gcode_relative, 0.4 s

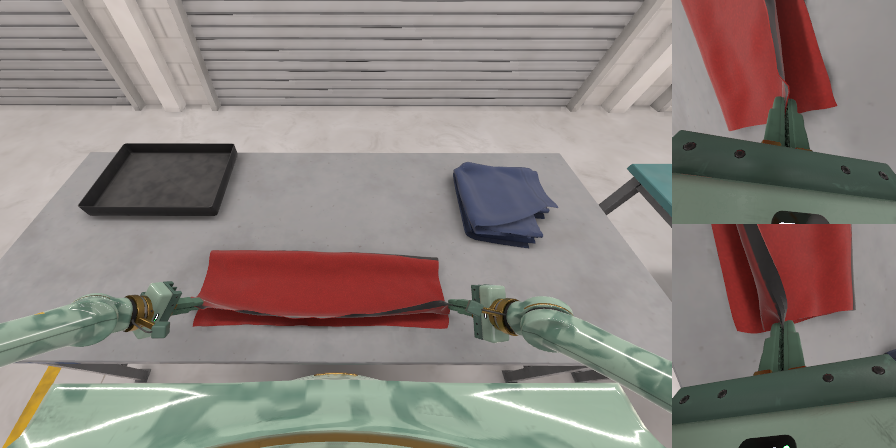R 318 -294 851, 44 35 -83, 88 0 47, 3. L 322 347 849, 40 -41 -82, -66 49 -57, 2. Base. Head 0 54. Camera 103 0 1493, 58 0 -81, 0 -100 0

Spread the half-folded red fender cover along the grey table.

T1 G91 G1 X-7.2 Y0.2 Z-3.6 A-0.5 B-2.0 C0.0 S0.0
T2 G91 G1 X-2.9 Y-1.2 Z-4.5 A0.0 B0.0 C0.0 S0.3
